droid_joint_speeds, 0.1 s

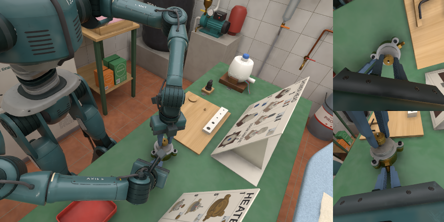R joints 49 23 -67 63 -71 59 -83, 495 -10 18, -10 79 -60, 99 13 0, 11. L joints 88 16 -111 82 -89 68 -157, 485 52 74, 0 0 -100, 68 73 0, 26. Torso joints 456. Base. Camera 640 -383 652, -26 68 -68, 88 46 12

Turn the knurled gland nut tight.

[0.00, 0.00, 0.00, 0.00, 0.00, 0.00, 0.00, 1.00, 0.00, -0.07, -0.01, -0.07, 0.03, 0.08, 0.02, 0.63, 0.000, 0.000, 0.000, 0.00]
